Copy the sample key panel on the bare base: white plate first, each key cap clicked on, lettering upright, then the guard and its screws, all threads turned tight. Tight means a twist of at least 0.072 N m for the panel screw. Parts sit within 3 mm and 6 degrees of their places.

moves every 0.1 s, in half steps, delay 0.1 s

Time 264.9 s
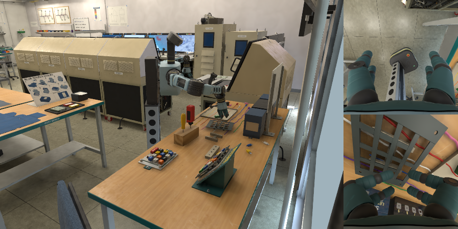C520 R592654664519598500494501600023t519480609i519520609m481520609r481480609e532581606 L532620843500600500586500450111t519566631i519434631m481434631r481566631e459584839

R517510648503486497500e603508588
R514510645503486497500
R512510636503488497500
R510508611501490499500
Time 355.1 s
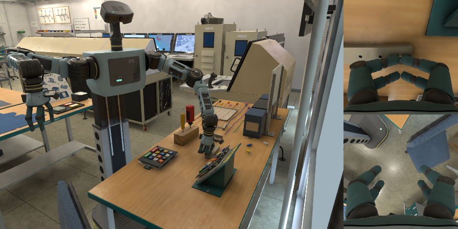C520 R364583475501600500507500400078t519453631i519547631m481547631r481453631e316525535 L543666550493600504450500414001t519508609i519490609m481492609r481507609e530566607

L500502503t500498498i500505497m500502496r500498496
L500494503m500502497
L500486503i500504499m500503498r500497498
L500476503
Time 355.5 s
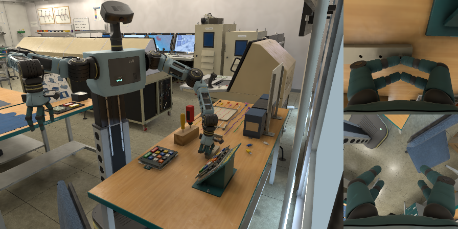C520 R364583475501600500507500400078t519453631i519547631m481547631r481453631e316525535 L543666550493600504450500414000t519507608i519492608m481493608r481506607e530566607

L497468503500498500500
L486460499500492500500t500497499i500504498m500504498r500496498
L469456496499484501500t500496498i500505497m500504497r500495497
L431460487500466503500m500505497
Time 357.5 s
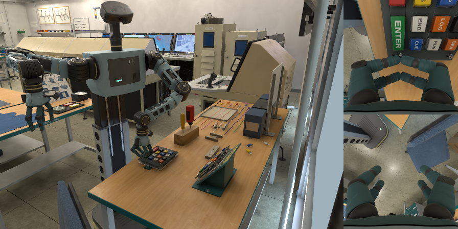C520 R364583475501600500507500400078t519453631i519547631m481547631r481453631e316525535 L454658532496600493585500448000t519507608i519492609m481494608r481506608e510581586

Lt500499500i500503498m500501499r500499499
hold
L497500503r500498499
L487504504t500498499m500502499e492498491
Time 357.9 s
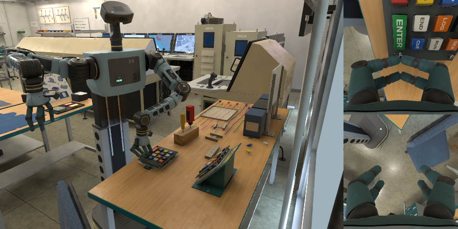C520 R364583475501600500507500400078t519453631i519547631m481547631r481453631e316525535 L454658532495600493585500448000t519507609i519492609m481493608r481506608e510582586

L477508508
L479510506
L486508502
L493506498
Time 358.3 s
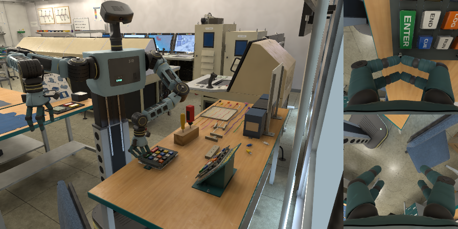C520 R364583475501600500507500400078t519453631i519547631m481547631r481453631e316525535 L450660533496600493585500448000t519507609i519492609m481493608r481506608e508582585

L496506498
L499506499
L499506499
L497504500
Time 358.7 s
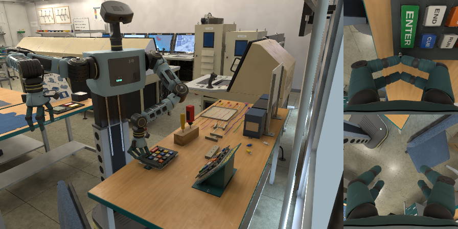C520 R364583475501600500507500400078t519453631i519547631m481547631r481453631e316525535 L450661532496600493585500448000t519507609i519492609m481493608r481506608e507583584

L499504501
L499504501
L501504501
L503506503
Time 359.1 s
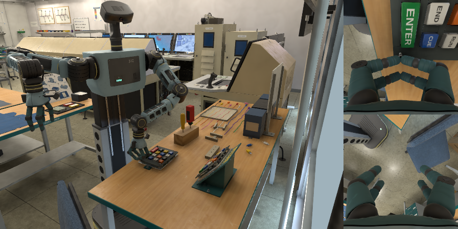C520 R364583475501600500507500400078t519453631i519547631m481547631r481453631e316525535 L449662532495600493585500448000t519507609i519492609m481493608r481506608e506583584

L503506503m500503499
Lt500498499i500503498m500504498r500497498
L501504504t500498499r500496497
Li500504498m500504497r500495497
Lt500498499m500505497
Li500505497m500505496r500494496
Li500504498r500495496
Lt500501500i500501499m500502498r500498498
L501502504t500506501i500495501m500495500r500505500
Lt500510502i500491502m500491501r500510501
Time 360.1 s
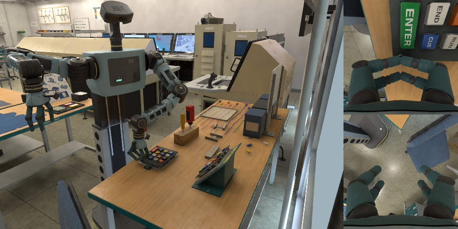C520 R364583475501600500507500400078t519453631i519547631m481547631r481453631e316525535 L450663532496600493585500448000t519506607i519494607m481494608r481506608e506583584

Lt500510502i500491502m500491501
L500500503t500506501i500491503
Lt500502500i500496501r500503500
hold
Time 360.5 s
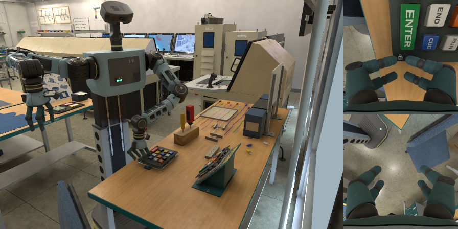C520 R364583475501600500507500400078t519453631i519547631m481547631r481453631e316525535 L450663532495600493585500448016t519516609i519484609m481485609r481515609e506583585

hold
hold
L501496501
L500486503
L500474503
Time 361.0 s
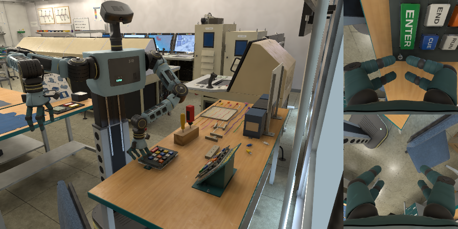C520 R364583475501600500507500400078t519453631i519547631m481547631r481453631e316525535 L450663532495600493585500448016t519516609i519484609m481484609r481516609e506583585

L500464503
L499462501
L501472501
hold
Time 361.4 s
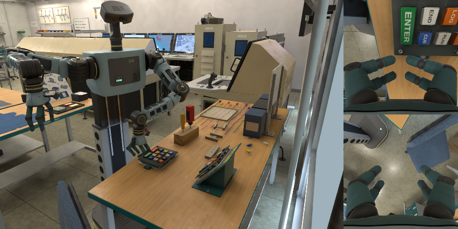C520 R364583475501600500507500400078t519453631i519547631m481547631r481453631e316525535 L450656532495600492585500448016t519516609i519484609m481484609r481516609e508581584

L500496503
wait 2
Lt500502503i500499503m500498503r500502503
Lt500512513i500489513m500488513r500512513
Lt500528521i500470521m500470521r500530521
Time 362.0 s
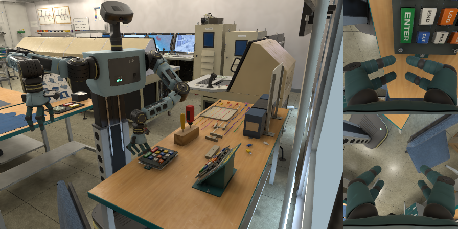C520 R364583475501600500507500400078t519453631i519547631m481547631r481453631e316525535 L450656532495600493585500448017t519517610i519483610m481483610r481516610e508581584

Lt500539518i500458518m500458518r500542518
Lt500536509i500463510m500463510r500537510
Lt500521501i500479502m500479502r500521502
Lt500509499i500489499m500489499r500511499
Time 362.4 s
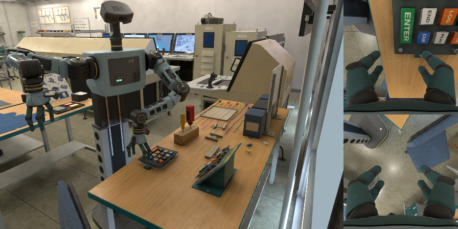C520 R364583475501600500507500400078t519453631i519547631m481547631r481453631e316525535 L450656532495600493585500448095t519557632i519445632m481445632r481555632e508581584

hold
hold
L515482508497500500500t500488500i500512500m500512500r500488500
L536462516t500488500m500512500
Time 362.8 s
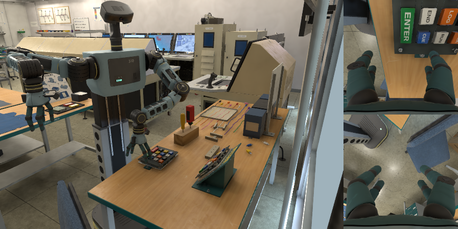C520 R364583475501600500507500400078t519453631i519547631m481547631r481453631e316525535 L450656532495600493585500448111t519566631i519435631m481434631r481565631e508581584

L561436525494502503500t500490500i500511500m500511500r500488500
L582418533493502504500t500490499i500511499m500510499r500489499
L595404540494502505500t500489500i500511500m500511500r500489500
L599400545494502505500t500489500i500511500m500511500r500488500e580430589
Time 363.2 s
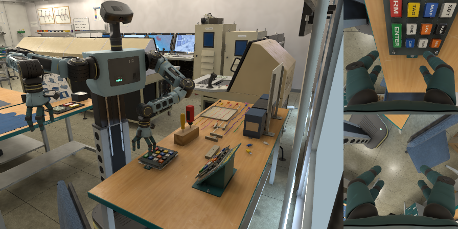C520 R364583475501600500507500400078t519453631i519547631m481547631r481453631e316525535 L459646535494599489585499447086t519552632i519449631m481448631r481551631e518576591

L600400549494504505500t500495500i500505500m500510500r500495500e571426600
L600402552491504505500t500496500i500505500m500504500r500495500e559424614
L600404558491504505500t500496500i500504500m500504500r500497500
L599406566491504505500t500497500i500505500m500504500r500495500
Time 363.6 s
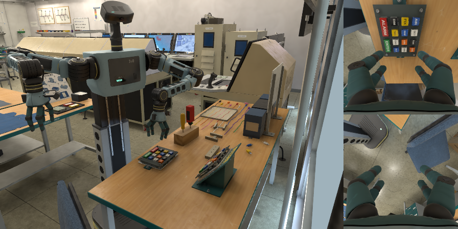C520 R364583475501600500507500400078t519453631i519547631m481547631r481453631e316525535 L477628544491598484584499446067t519542631i519458631m481459631r481541631e532563610

L598410573491504508500t500498500i500502500m500502500r500498500
L596414580491504508500t500497500i500505500m500505500r500494500
L594420587490502510500t500499500i500501500m500500499r500501500
L593426594488502508500i500499500r500501500
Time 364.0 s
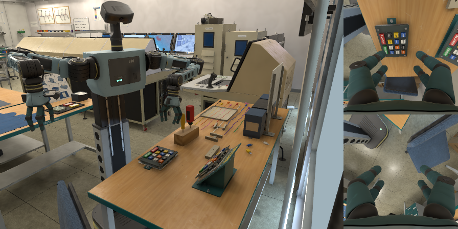C520 R364583475501600500507500400078t519453631i519547631m481547631r481453631e316525535 L495611556486597478583499444059t519538631i519462631m481462631r481537631e534550637

L591434601487504509500i500498500m500499500
L588442607487504509500i500499500m500499500
L585454615485504511500
L580466622484504512500e389472600
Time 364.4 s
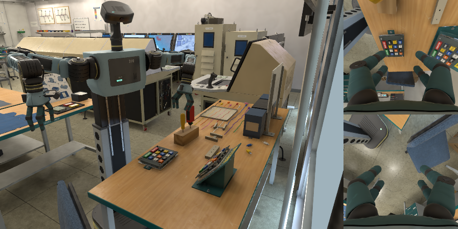C520 R364583475501600500507500400078t519453631i519547631m481547631r481453631e316525535 L511599573480594471582499442059t519538631i519462631m481462631r481538631e521540666

L576486629484504512500e392482581
L570504632482504513500e404492561
L561524634482504513500
L556540634484504512500
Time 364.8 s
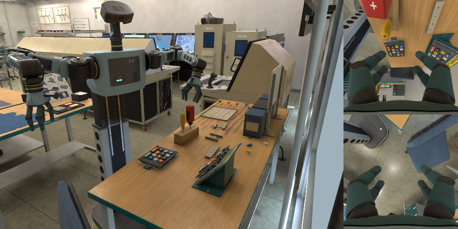C520 R364583475501600500507500400078t519453631i519547631m481547631r481453631e316525535 L525595596473588462580499441059t519538631i519462631m481462631r481538631e501536682

L547554631485502511500
L542558622488502511500e478506509
L532550599491502508500e494512503
L523538572494502505500
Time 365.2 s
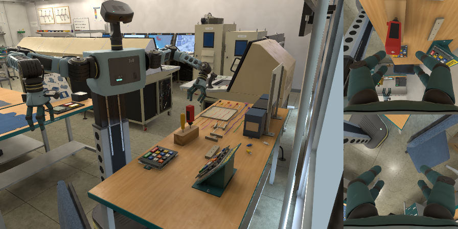C520 R364583475501600500507500400078t519453631i519547631m481547631r481453631e316525535 L533603619465581453580499439059t519538631i519462631m481462631r481538631e493536685

L513522540497502503500
hold
hold
hold
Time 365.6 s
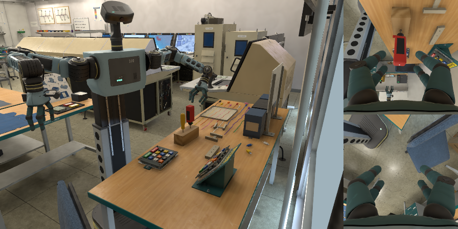C520 R364583475501600500507500400078t519453631i519547631m481547631r481453631e316525535 L536609628462578451579499438059t519538631i519462631m481462631r481538631e493537685

hold
hold
hold
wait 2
L493516487500506500500
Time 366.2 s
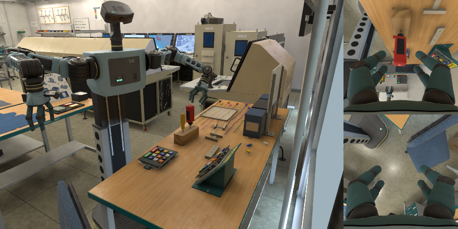C520 R364583475501600500507500400078t519453631i519547631m481547631r481453631e316525535 L536609628462579451579500438059t519538631i519462631m481462631r481538631e493537685

L485532475500512500500
L479548465500518500500
L476554462500518500500
L474552466500514500500
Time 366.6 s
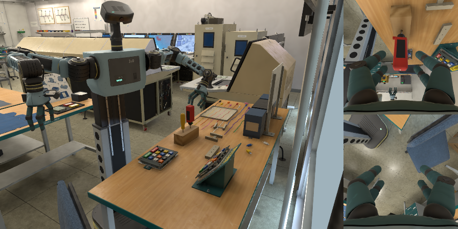C520 R364583475501600500507500400078t519453631i519547631m481547631r481453631e316525535 L533616623458579455573500431059t519538631i519462631m481462631r481538631e498538683

L474550469
L471548472
L473546473
L475542476
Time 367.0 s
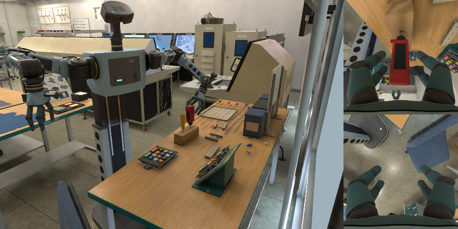C520 R364583475501600500507500400078t519453631i519547631m481547631r481453631e316525535 L529624618456578456570500429059t519538631i519462631m481462631r481538631e502539681

L478536479
L485524487
hold
hold
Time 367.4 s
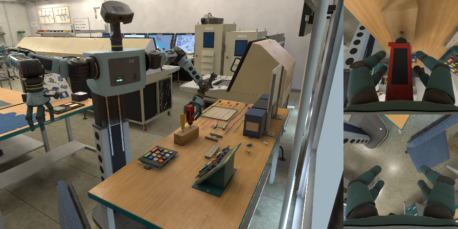C520 R364583475501600500507500400078t519453631i519547631m481547631r481453631e316525535 L525630615456579456570500429059t519538631i519462631m481462631r481538631e505540679

Lt500494500i500506500m500506500r500494500
Lt500488500i500512500m500512500r500488500
Lt500488500i500512500m500512500r500488500
Lt500494500i500511500m500511500r500489500
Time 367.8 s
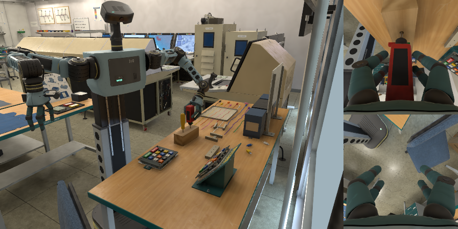C520 R364583475501600500507500400078t519453631i519547631m481547631r481453631e316525535 L525630615456579456571500429044t519529632i519469631m481469631r481531631e505539679

Lt500499500i500506500m500505500r500494500
Lt500493498i500510498m500508498r500491498
Lt500481493i500526490m500525491r500474490
Lt500471488i500540480m500539481r500460480
Lt500471488i500541478m500540480r500459479
